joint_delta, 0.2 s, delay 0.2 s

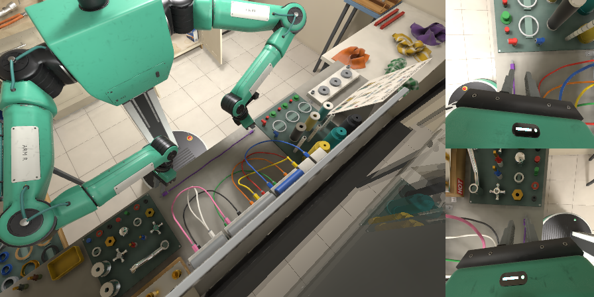R joints 78 28 -111 121 -118 102 -2, 415 -163 125, 13 -46 -88, -98 -22 -3, 24. L joints 81 54 -117 128 -130 93 -21, 423 330 125, 15 45 -88, 97 -24 4, 24. Torso joints 786. Base. Camera 756 -107 923, -35 28 -89, 63 78 0

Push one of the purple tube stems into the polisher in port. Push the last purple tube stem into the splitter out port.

R438476490408516479572500 L439482489410515472575500 B500500500
